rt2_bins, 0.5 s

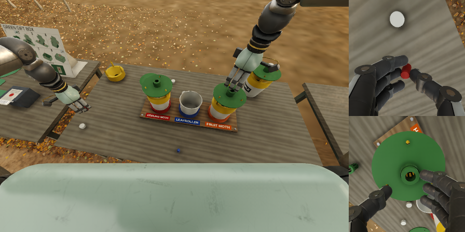R 502 -267 255, -5 4 -100, -78 62 6, 47, tips 0 -32 145, 23 28 146, 0 32 147, -23 28 146. L 476 492 104, 1 0 -100, 74 67 1, 11, tips 0 13 144, 23 -7 144, 0 -16 148, -23 -9 145. Base. Head 0 60. Camera 120 0 628, 50 0 -87, 0 -100 0

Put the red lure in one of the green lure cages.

0 203 162 122 126 124 145 182 128 128 128 128 128 128 128 128 128 128 128 128 144 47 171 128 128 128 255 128 128 128 128 128 128 128 128 128 128 128 128 128 128 128 128 128
